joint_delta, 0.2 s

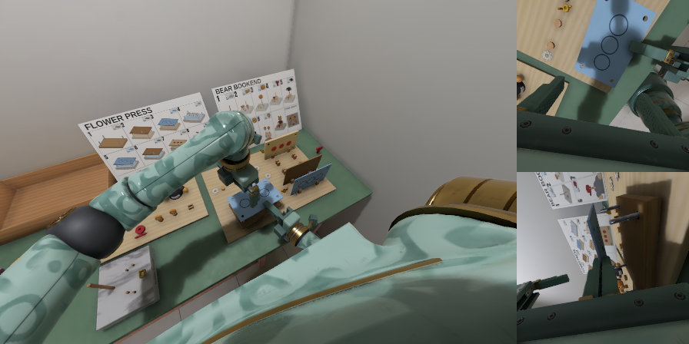R joints -36 5 -5 115 -40 12 -56, 335 -186 908, 97 23 -12, -12 -1 -99, 1. L joints 66 -9 -73 85 110 -136 61, 369 -109 1018, 1 0 -100, -96 -27 -1, 110. Torso joints 411. Base. Camera 109 -35 1441, 54 -28 -79, -46 -89 0

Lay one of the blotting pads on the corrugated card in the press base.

R510505500485501506502499 L500500500499500500500500 B500500500
